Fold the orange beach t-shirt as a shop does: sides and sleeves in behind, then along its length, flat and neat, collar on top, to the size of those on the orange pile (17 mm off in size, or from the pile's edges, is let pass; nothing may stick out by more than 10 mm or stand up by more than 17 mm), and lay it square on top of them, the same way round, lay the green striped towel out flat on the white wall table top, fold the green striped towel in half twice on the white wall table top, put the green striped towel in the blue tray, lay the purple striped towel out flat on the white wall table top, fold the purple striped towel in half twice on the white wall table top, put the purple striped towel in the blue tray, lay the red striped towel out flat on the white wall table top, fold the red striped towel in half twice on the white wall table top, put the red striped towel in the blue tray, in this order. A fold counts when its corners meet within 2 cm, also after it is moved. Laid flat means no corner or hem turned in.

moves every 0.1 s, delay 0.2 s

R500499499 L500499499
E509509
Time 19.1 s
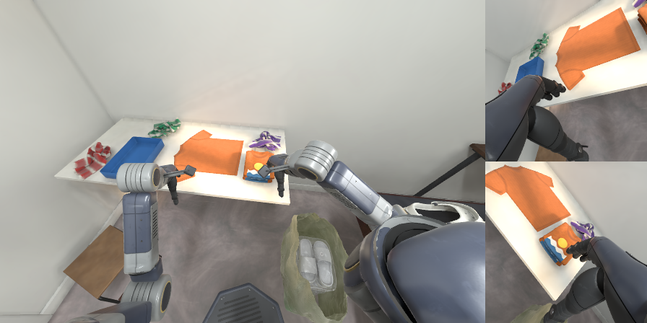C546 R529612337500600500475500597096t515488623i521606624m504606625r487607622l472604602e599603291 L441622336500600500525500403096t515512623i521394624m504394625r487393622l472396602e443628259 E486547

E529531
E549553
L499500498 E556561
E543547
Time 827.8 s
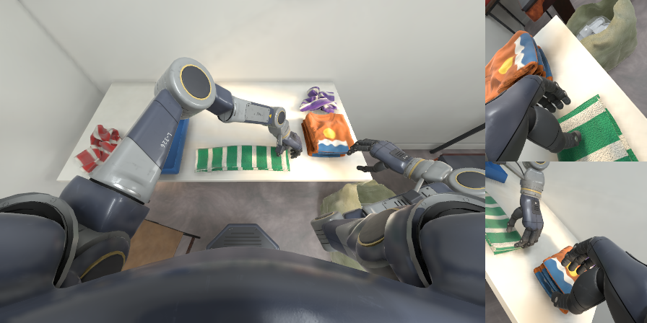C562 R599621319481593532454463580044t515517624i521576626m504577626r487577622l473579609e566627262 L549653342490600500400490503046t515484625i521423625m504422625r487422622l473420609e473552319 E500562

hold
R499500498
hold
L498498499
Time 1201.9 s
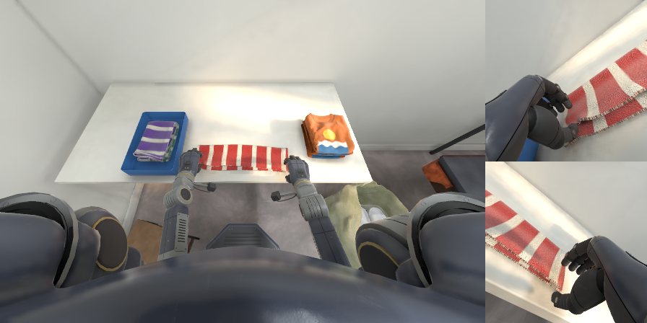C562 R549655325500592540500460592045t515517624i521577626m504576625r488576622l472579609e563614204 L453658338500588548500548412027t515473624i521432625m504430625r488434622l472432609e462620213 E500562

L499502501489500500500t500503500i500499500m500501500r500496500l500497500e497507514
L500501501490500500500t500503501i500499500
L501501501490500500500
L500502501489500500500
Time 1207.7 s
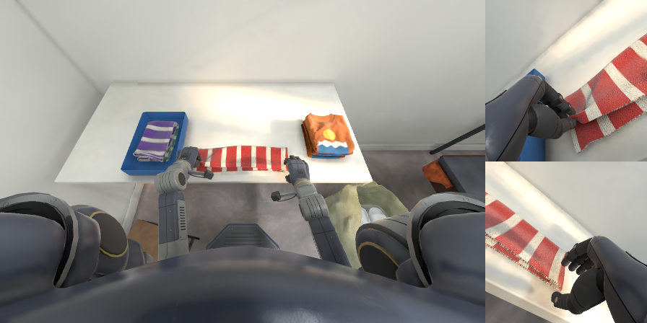C562 R549655325500592540500460592045t515517624i521577626m504576625r488576622l472579609e563614204 L453653334500597524500524403001t515463625i521446627m504448627r488453622l473451609e465623222 E500562

L500490503
L500490502
L499492501
L499495500
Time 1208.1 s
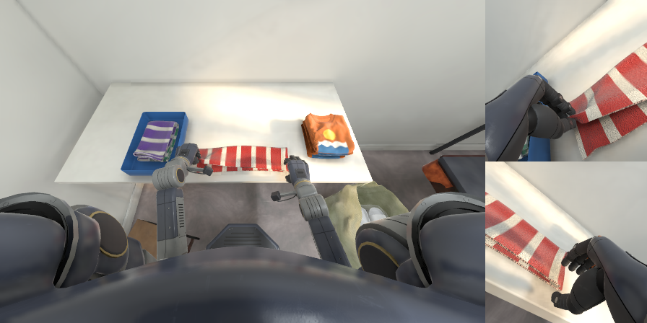C562 R549655325500592540500460592045t515517624i521577626m504576625r488576622l472579609e563614203 L453649336500597524500524403001t515463625i521446627m504448627r488453622l473451609e463624224 E500562

L500498498
L499500494501500500500
L499503490502500500500
L499505489503500500500
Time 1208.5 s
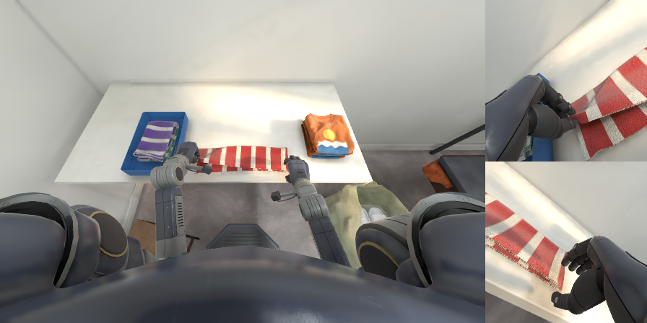C562 R549655325500592540500460592045t515517624i521577626m504576625r488576622l472579609e563614203 L453647336500597525500525403001t515463625i521446627m504448627r488453622l473451609e462625225 E500562

L499506490503500500500
L499507492502500500500
L499509494502500500500e499495489
L499509495e497496490
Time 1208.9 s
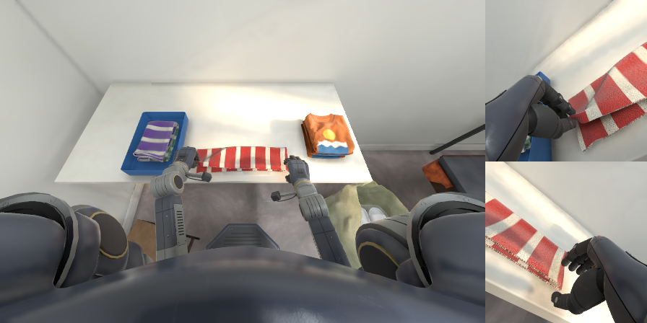C562 R549655325500592540500460592045t515517624i521577626m504576625r488576622l472579609e563614204 L452649332500596528500528404001t515463625i521446627m504448627r488453622l473451609e466621219 E500562

L499509496501500500500
L499507498
L500505499501500500500
L500503499
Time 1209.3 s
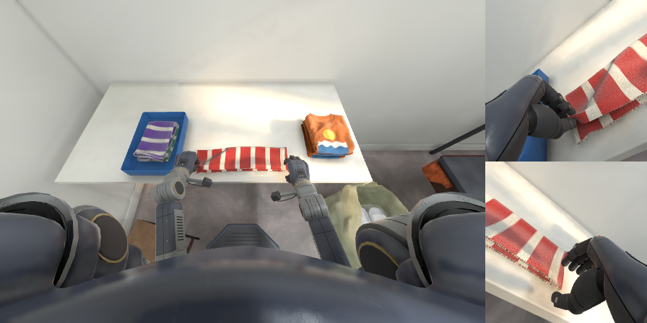C562 R549655325500592540500460592045t515517624i521577626m504576625r488576622l472579609e563614204 L452653331500595530500530405001t515463625i521446627m504448627r488453622l473451609e466620215 E500562

hold
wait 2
L501501500
L501502500
L501503499
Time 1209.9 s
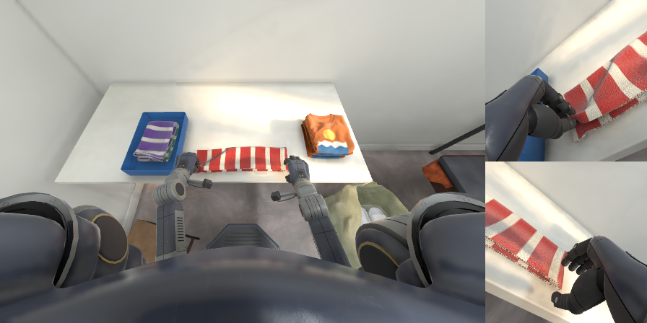C562 R549655325500592540500460592045t515517624i521577626m504576625r488576622l472579609e563614204 L452655330500595531500531405001t515463625i521446627m504448627r488453622l473451609e466619215 E500562

L501505499
L501506500
L501505500
L501504500
